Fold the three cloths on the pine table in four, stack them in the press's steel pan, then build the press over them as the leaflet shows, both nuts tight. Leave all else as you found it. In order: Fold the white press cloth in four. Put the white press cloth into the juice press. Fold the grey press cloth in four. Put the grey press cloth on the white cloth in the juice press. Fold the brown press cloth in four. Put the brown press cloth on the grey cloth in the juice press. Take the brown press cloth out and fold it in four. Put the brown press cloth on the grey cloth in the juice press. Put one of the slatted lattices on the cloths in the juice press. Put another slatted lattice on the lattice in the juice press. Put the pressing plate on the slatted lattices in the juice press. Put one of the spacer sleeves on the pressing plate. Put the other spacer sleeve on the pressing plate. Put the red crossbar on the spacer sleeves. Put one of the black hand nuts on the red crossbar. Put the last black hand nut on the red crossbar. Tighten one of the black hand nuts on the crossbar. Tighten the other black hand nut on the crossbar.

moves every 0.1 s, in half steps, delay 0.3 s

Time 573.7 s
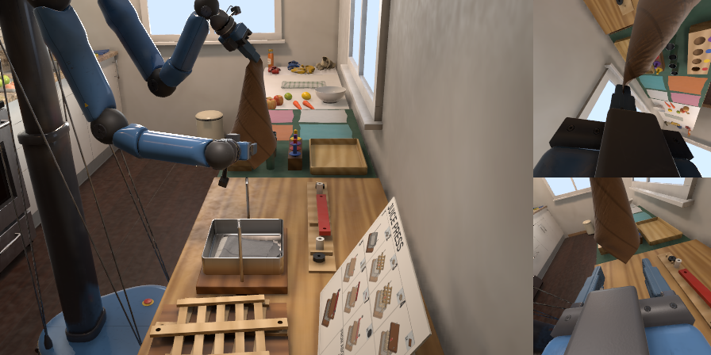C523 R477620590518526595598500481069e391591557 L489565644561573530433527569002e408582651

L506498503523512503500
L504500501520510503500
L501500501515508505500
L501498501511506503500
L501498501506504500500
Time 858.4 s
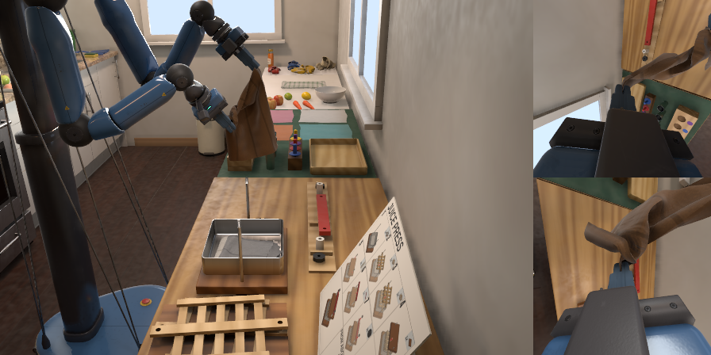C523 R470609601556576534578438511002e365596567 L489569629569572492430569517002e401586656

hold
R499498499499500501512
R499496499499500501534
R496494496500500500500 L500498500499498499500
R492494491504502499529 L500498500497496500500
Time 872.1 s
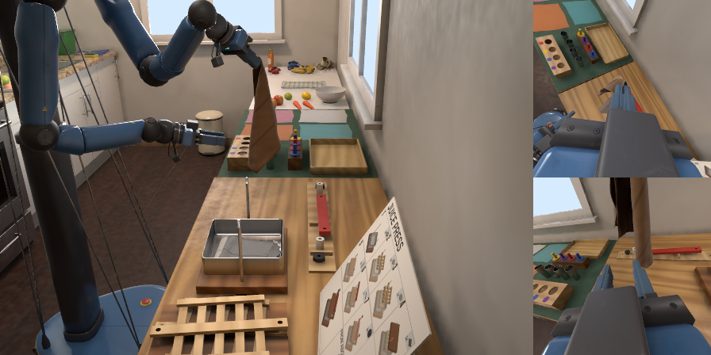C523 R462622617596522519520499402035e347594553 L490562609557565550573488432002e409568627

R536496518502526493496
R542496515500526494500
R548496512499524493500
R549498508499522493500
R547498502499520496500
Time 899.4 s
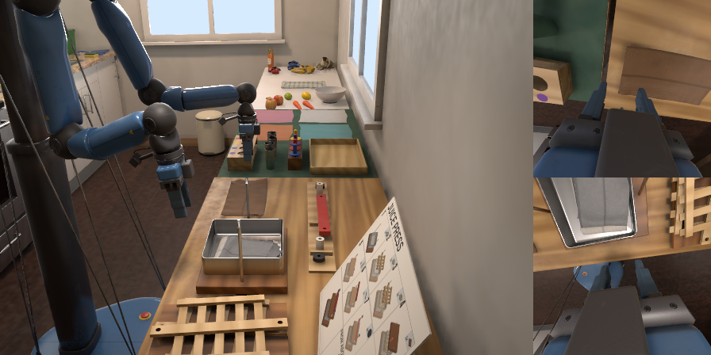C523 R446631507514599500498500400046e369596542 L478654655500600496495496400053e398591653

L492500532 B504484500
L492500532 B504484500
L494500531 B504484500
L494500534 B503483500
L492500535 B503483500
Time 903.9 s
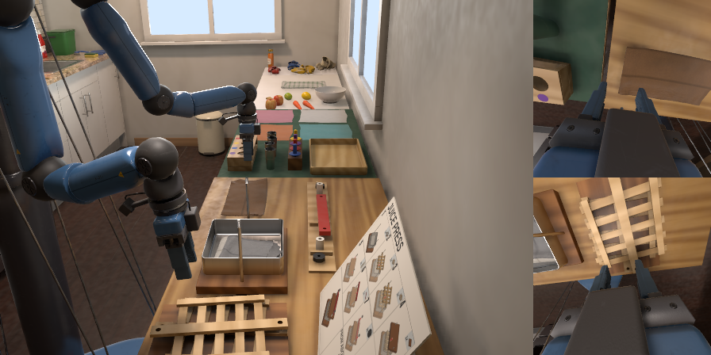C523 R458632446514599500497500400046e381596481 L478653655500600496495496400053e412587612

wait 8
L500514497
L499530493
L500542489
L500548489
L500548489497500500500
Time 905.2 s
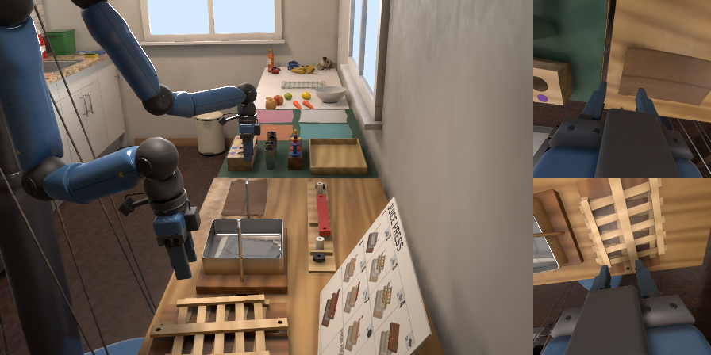C523 R458632446514599500497500400046e381596481 L478656654500600496495496400053e412587612

L499546490
L499540493
L500534494
L501526496
L500520497
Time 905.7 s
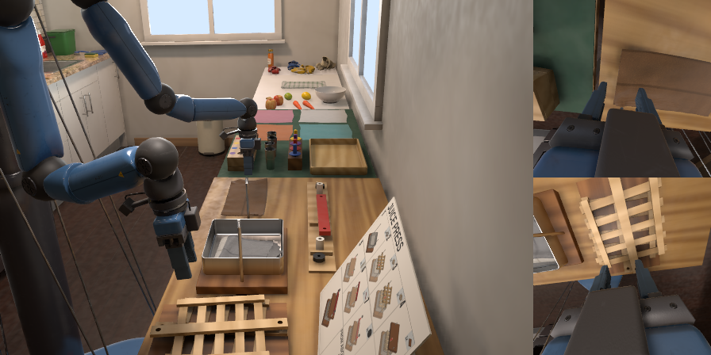C523 R458632446514599500497500400046e381596481 L478669651500600495495495400053e414586613

L499514499
L499510499
L500508500
L500508500
hold
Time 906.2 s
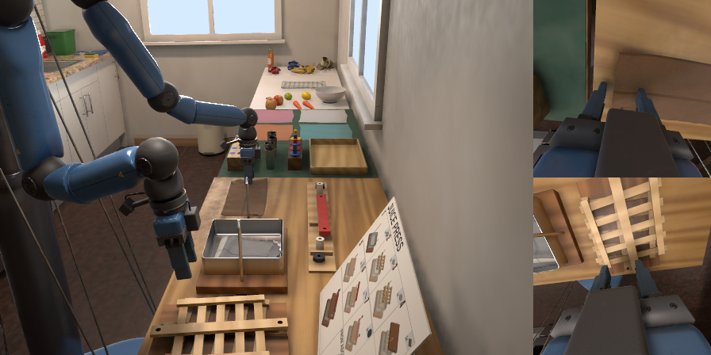C523 R458632446514599500497500400046e381596481 L478675650500600495495495400053e416585613

L500504500500500500494
L500504497
L500504494497500500487
L499502490
L497502489497500500491
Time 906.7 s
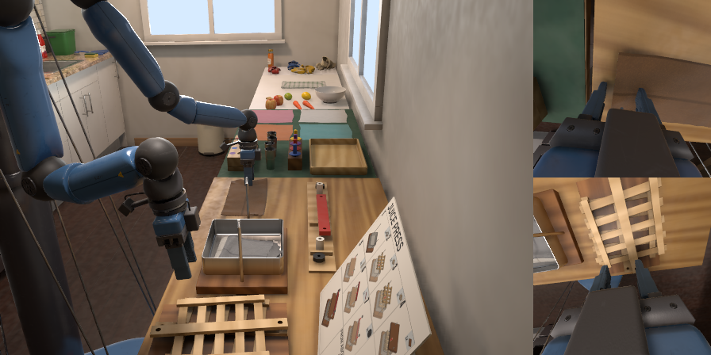C523 R458631446514599500497500400046e381596481 L478676650500600495495495400053e417585614

L499504487496500501500
L499502487496500501492
L499502487494500500500
L499502490494500500492
L499504490494500500500
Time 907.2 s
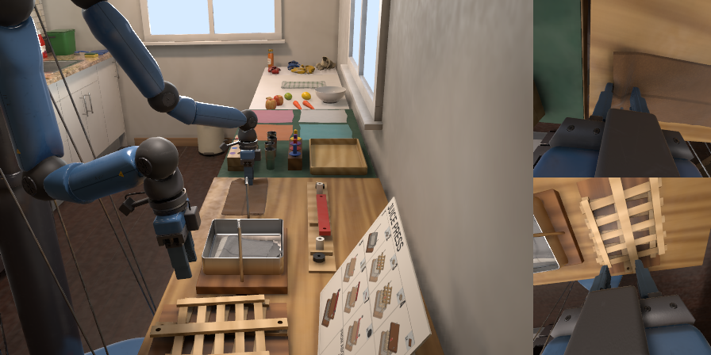C523 R458631446514599500497500400046e381596481 L478676649500600494495494400033e417585613

L499504490494500500493
L499504490492500500500
L499504490492500500494
L499504490490500501494
L499504493491500503500
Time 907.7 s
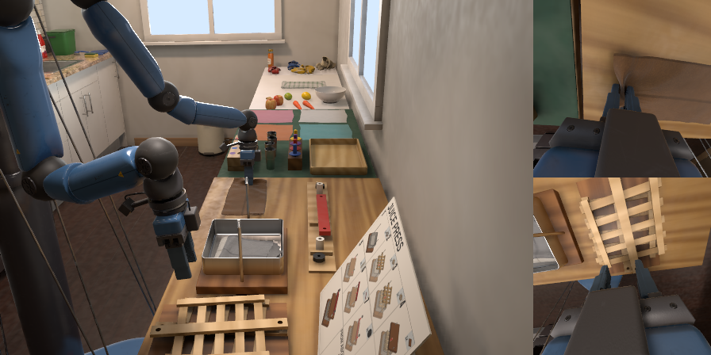C523 R458631446514599500497500400046e381596481 L478676646500599490495490401013e417585613

hold
L497504497497500500500
hold
hold
hold
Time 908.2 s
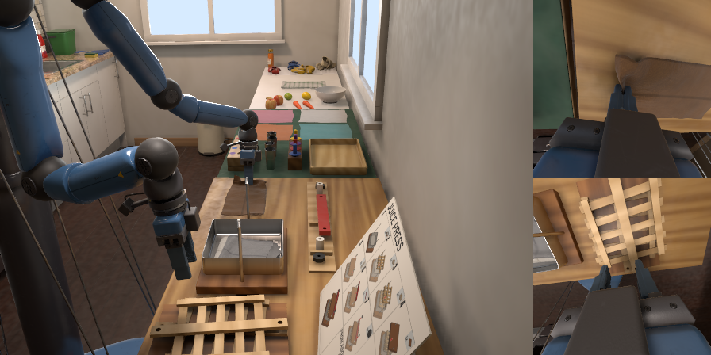C523 R458632446514599500497500400046e381596481 L478676645499599483496483402005e418584615

hold
L497498497501500501500
L497490497503500500500
L500480497504500499495
L499474496507500499500
L500472494508500500500
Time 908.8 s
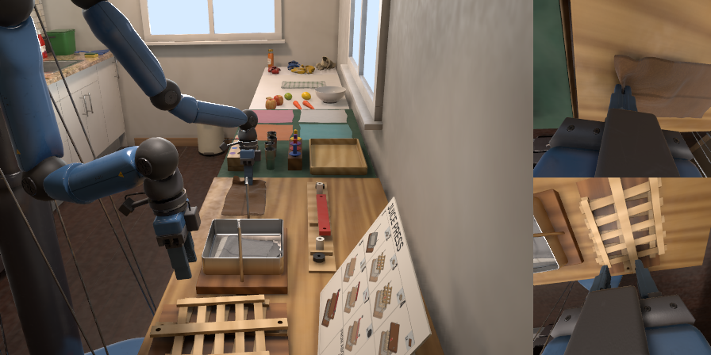C523 R458632446514599500497500400046e381596481 L478676645499599484496484401004e418584615

L499474493507500502500
L500474492506500500500
L500474492507500499500
L499480493
L500488494503500500500
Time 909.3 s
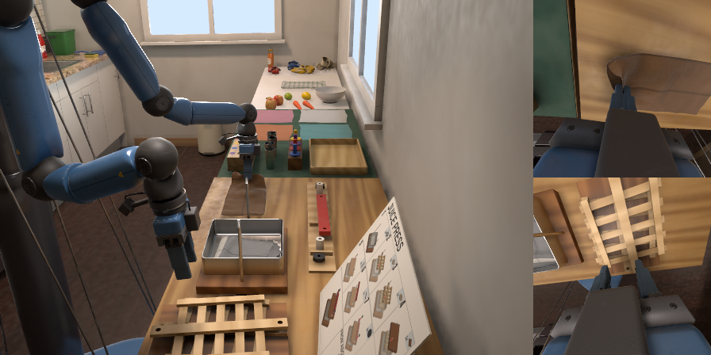C523 R458631446514599500497500400046e381596481 L478669643499599490495490401003e413588610

hold
hold
L500500500
hold
hold
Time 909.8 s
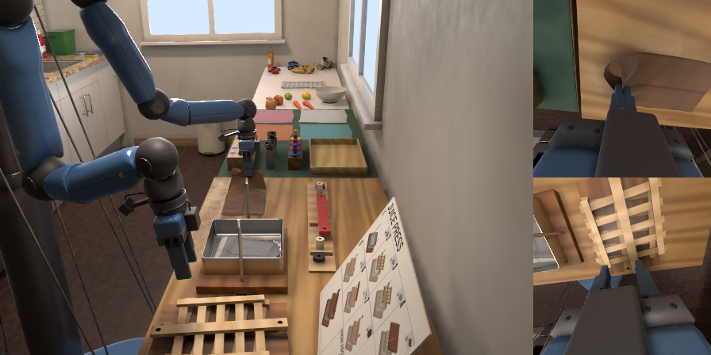C523 R458631446514599500497500400046e381596481 L478665642500600493495493400003e410589607

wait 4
L500506503
L500512506
L500516508
L500520511
L501522513
L500520511
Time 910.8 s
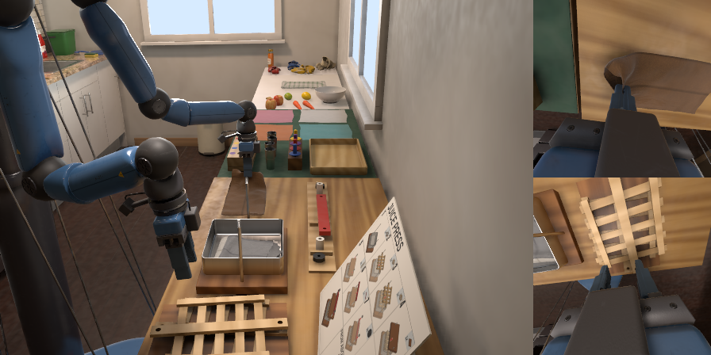C523 R458632446514599500497500400046e381596481 L478667642500600493495493400003e410589608

L500518508
L501516507500500500510
L501510507500500500507
L500504508501500499519
L500502508
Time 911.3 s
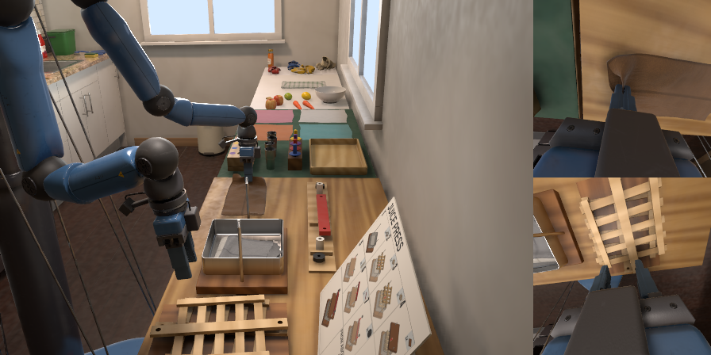C523 R458631446514599500497500400046e381596481 L478673645500600493495493400003e414587611

L500502508500500500512
L500500511
L500500517500500500517
L501500521
L500500520
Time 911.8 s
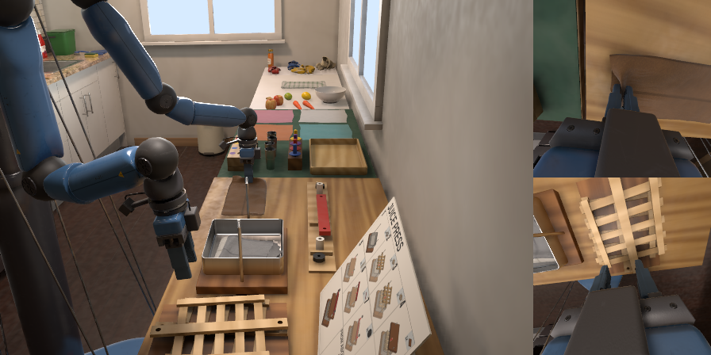C523 R458632446514599500497500400046e381596481 L478674648500600493495493400020e415586612

L501500518
L501498516500500500511
L500488508
L499482501500500500510
L497480494
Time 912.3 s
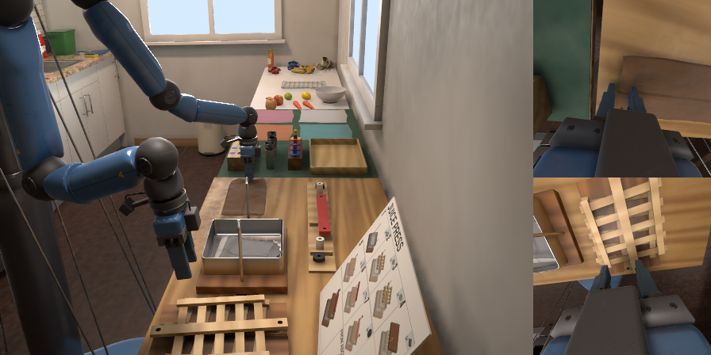C523 R458631446514599500497500400046e381596481 L478674653500600493495493400037e417584616

L499482490500500500510
L500488486
L500494483500500500505
L499496484
L499496490
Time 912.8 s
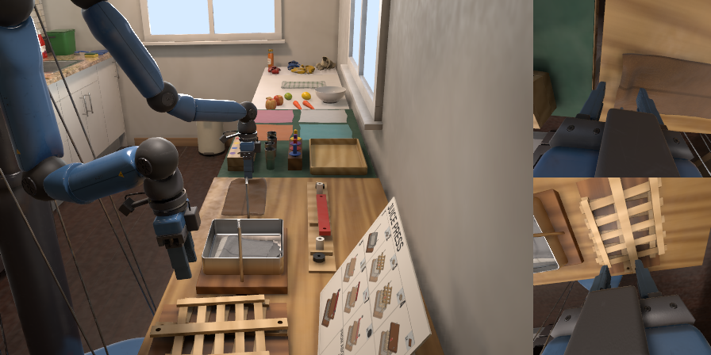C523 R458632446514599500497500400046e381596481 L478670652500600493495493400057e415586614

L500498494
hold
hold
hold
hold
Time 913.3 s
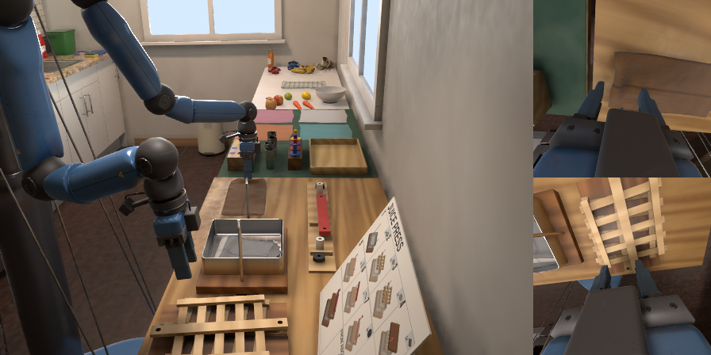C523 R458632446514599500497500400046e381596481 L478669649500600493495493400062e414587612

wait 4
L499512499
L497524497501500501504
L497528494503500500500
L499526496
L497522497
L500514500
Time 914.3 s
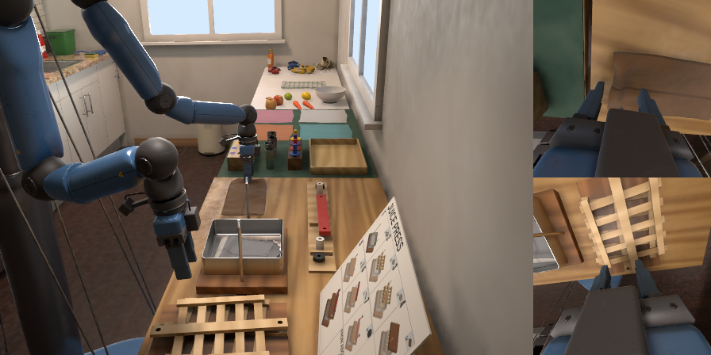C523 R458631446514599500497500400046e381596481 L478673648500600494495494400062e414586612

hold
L500504500500500500493
L500504497
L499504493497500500486
L499504490
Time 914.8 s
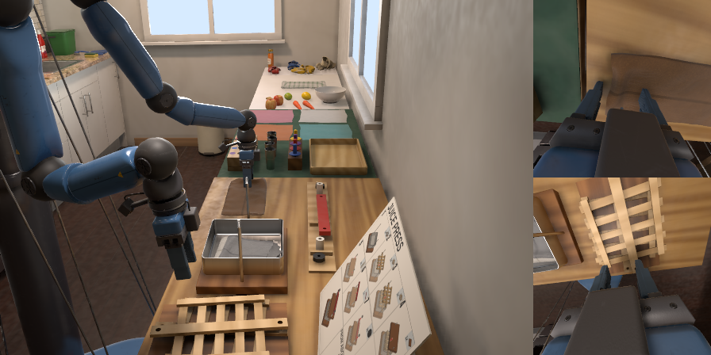C523 R458632446514599500497500400046e381596481 L477676648500600495496495400066e415586612

L499504487497500500482
L497504486496500501500
L497504486494500500490
L499504484494500500490
L497504486494500500493
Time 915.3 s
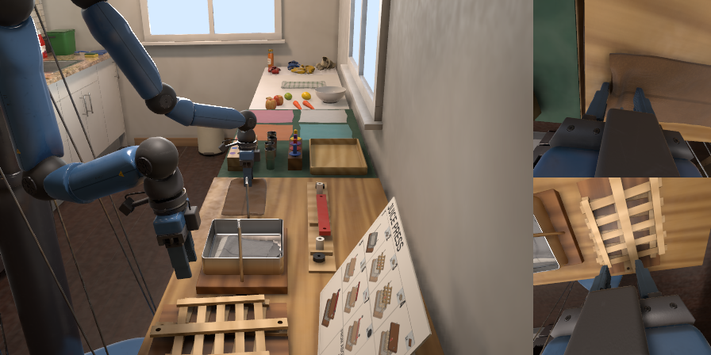C523 R458631446514599500497500400046e381596481 L477676647500600494496494400046e415586612

L499504487494500500500
L499504487493500501493
L497504486493500501500
L497504486493500501494
L497504486492500500500
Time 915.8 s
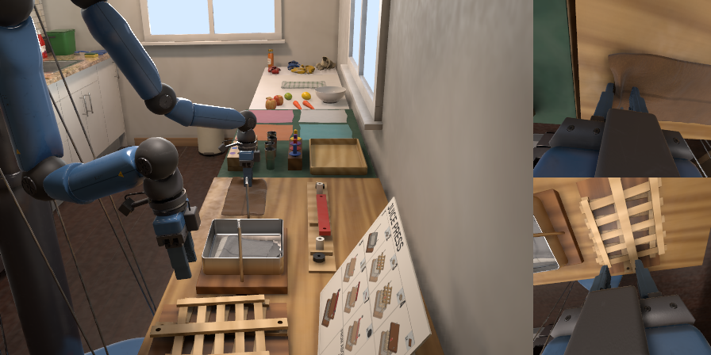C523 R458631446514599500497500400046e381596481 L477676645500600492495492400025e415587611

L499504487492500500493
L499504487490500501500
L499504490492500500493
L499506490494500500493
L496508490
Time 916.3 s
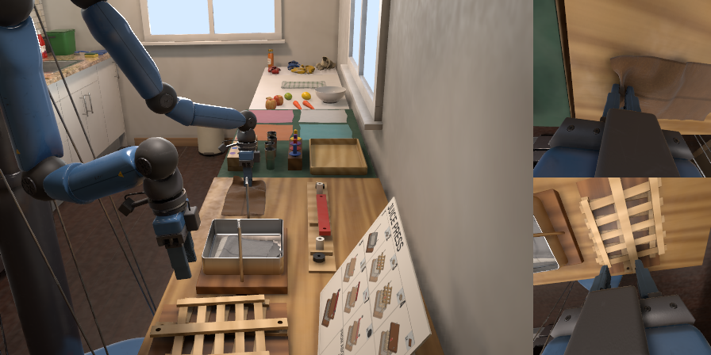C523 R458631446514599500497500400046e381596481 L477676643499599485495485401013e416586612

hold
hold
hold
hold
hold
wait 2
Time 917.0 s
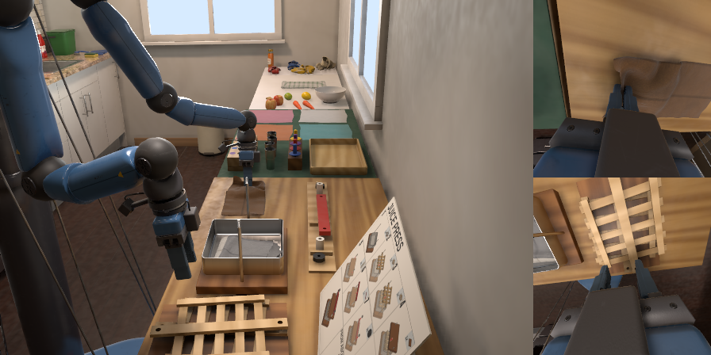C523 R458631446514599500497500400046e381596481 L477676641500599483495483402007e415586613

hold
L497502497
L497496497501500501500
L497488497506500500500
L499478496508500500500
L499474496507500502500
L500474497506500500500
L500476494507500499500
L500476492507500499500
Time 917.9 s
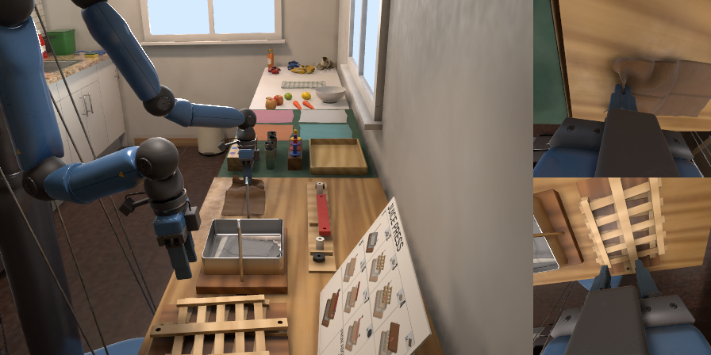C523 R458632446514599500497500400046e381596481 L477672640500599487495487401004e412588609

L499482493506500500500
L499490496
L500494497
hold
hold
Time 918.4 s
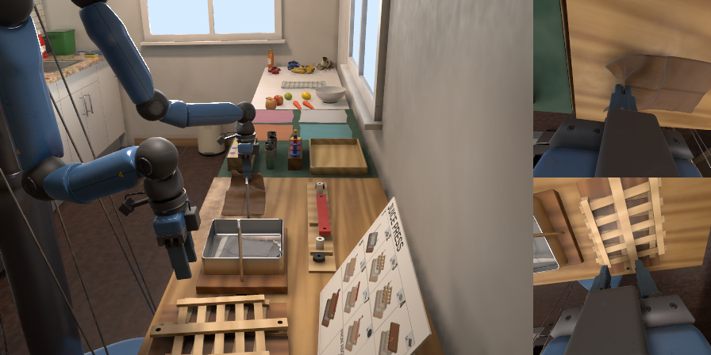C523 R458631446514599500497500400046e381596481 L477667639500600493495493400004e409590606

hold
L499490496503500500500
L499482490506500500500
L499476484507500499500
L499472482507500499500
L499470476508498500500
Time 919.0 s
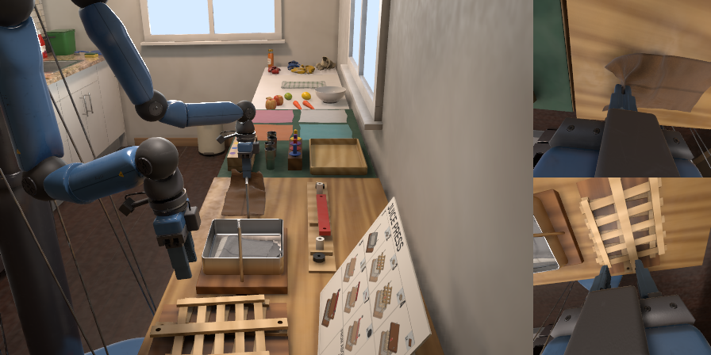C523 R458631446514599500497500400046e381596481 L477665638500600493495493400004e408590605

L499472473510498502500
L499478470510500499500
L498486469510500499500
L498488466511500500500
L498488463511500500500
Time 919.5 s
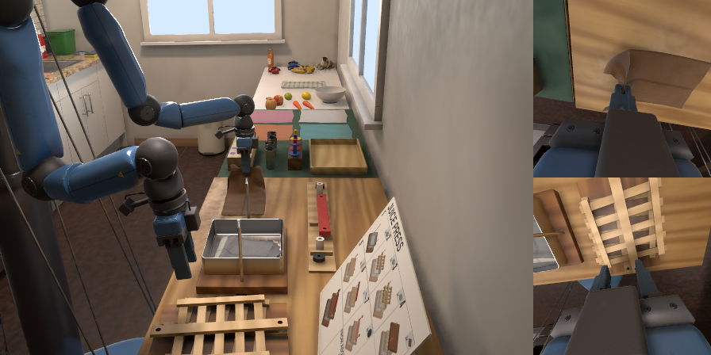C523 R458631446514599500497500400046e381596481 L477657632500600503496503400004e402593599

L498490460510500499500
L498494460510500499500
L499498462511500500500
L498504463511500500500
L498510463511500500500
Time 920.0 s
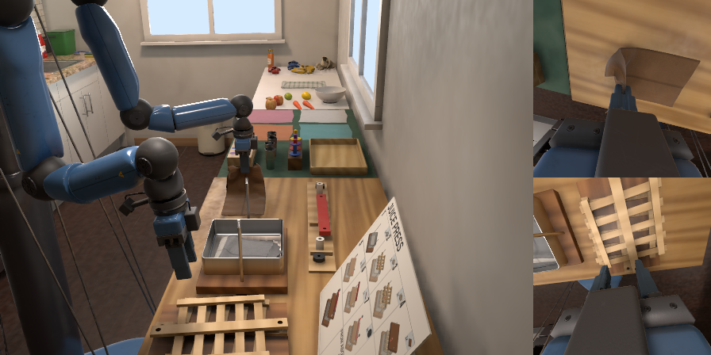C523 R458632446514599500497500400046e381596481 L476654622501599513496513401004e398594594

L498514463510500499500
L499518465510502499500
L498520466511502500500
L498522466511500500500
L498524469510500499500
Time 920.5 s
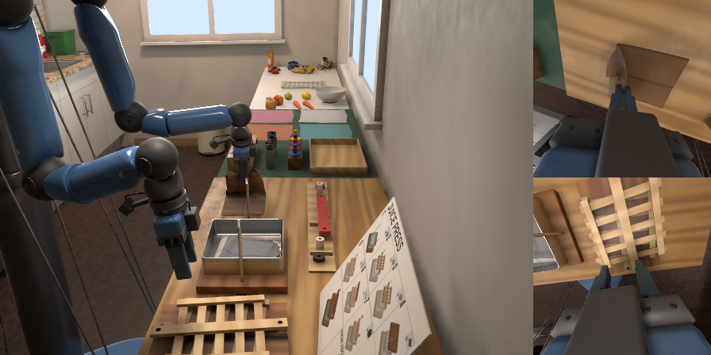C523 R458632446514599500497500400046e381596481 L476656612501597523497523403004e396595592

L499524473510500499500
L499528473508500500500
L499530473508500500500
L499530476508500500500
L499526479507500499500
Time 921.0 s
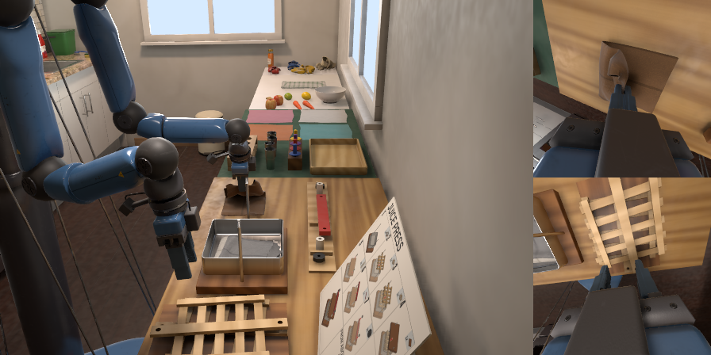C523 R458632446514599500497500400046e381596481 L476663603501594534496534406004e396595589

L499524482507500499500
L499518484
L499512490503500500500
L499506496
hold
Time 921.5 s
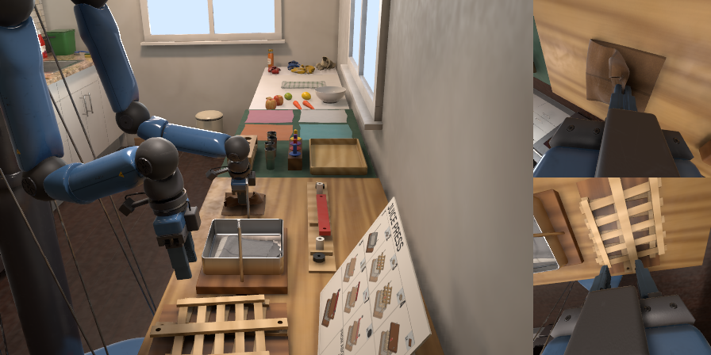C523 R458632446514599500497500400046e381596481 L475670597501591541496541409004e399594587

hold
L499502496494500500504
L500502492492500500515
L500500492492500500500
L500500492492500500521
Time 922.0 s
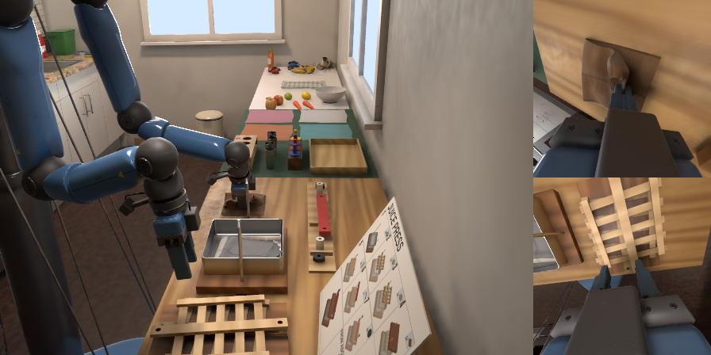C523 R458632446514599500497500400046e381596481 L475672596502591541496542409004e400594586

L499500493492500500500
L499500493492500500500
L499502487487500501500
L499502479484500501500
L499502476483500500500
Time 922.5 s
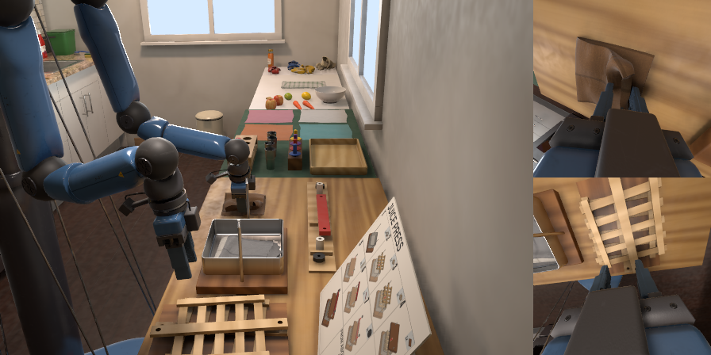C523 R458632446514599500497500400046e381596481 L475672593502594534496534406032e399594587

L499504476482500501500
L498502474483500503500
L499500473484500501500
L499502473486500500500
L499502473486500500500
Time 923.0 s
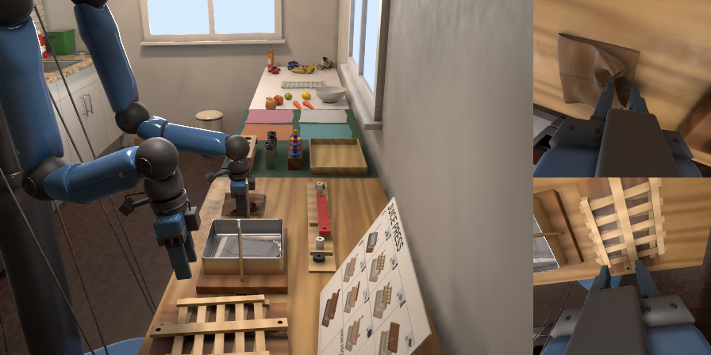C523 R458632446514599500497500400046e381596481 L475673587501598519496519402032e398594588

L498500472486500500500
L498500474487500501500
L499500484
hold
hold
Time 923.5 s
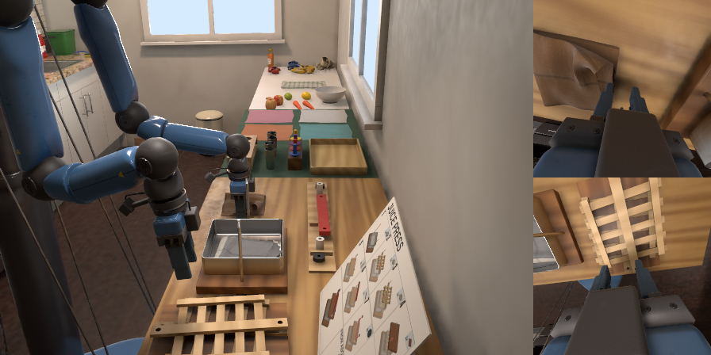C523 R458632446514599500497500400046e381596481 L475673580501600507496507400032e398594588

hold
L500484503499500499500
L500466503497500500503
L499458504497502500500
L500460506497508500505
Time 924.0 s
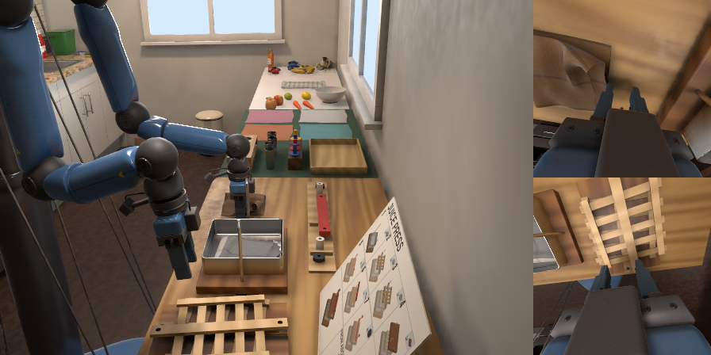C523 R458632446514599500497500400046e381596481 L475673578500600504496504400032e398594588

L501468510499520501500
L504476513499530501503
L507482516500536500500
L508484517500536500500
L508484520500536500500
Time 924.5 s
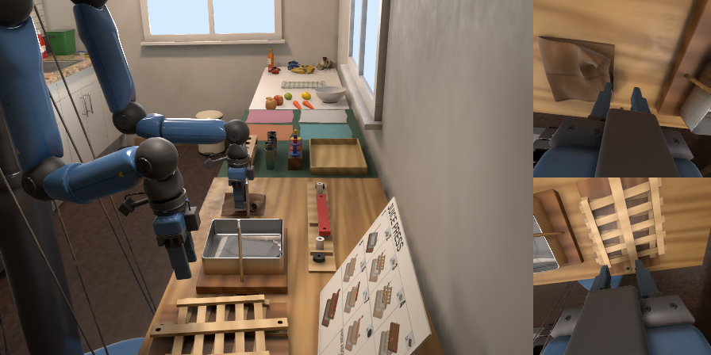C523 R458631446514599500497500400046e381596481 L475663580500600501485501401040e396595588

L510486521500536500505
L510490521500536500500
L512492521499534501500
L512494521500534503500
L511496520500536500505
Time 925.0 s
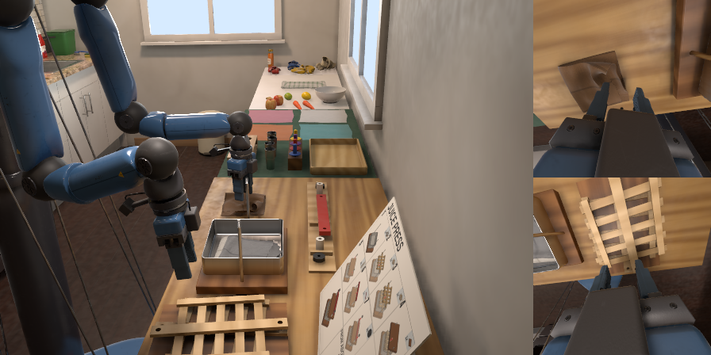C523 R458632446514599500497500400046e381596481 L477659586501600501452501412045e397595589

L510498519500536500500
L510498519499536501500
L510498519500536503500
L511500517500534503504
L511500517499534501500
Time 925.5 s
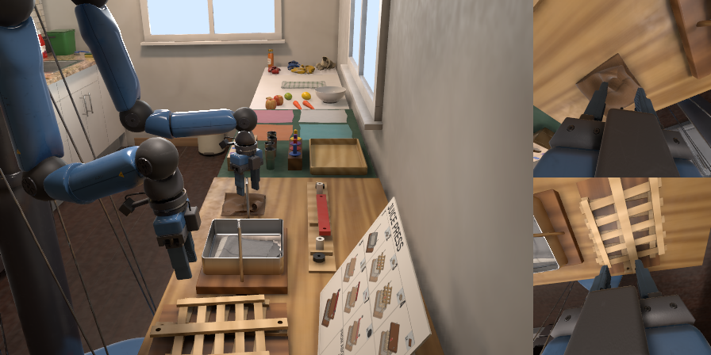C523 R458632446514599500497500400046e381596481 L480658591500600500425500434050e400594590

L511502517499536501500
L511502517501536501500
L511502517501536501504
L512504516499536501500
L512504516499534501500
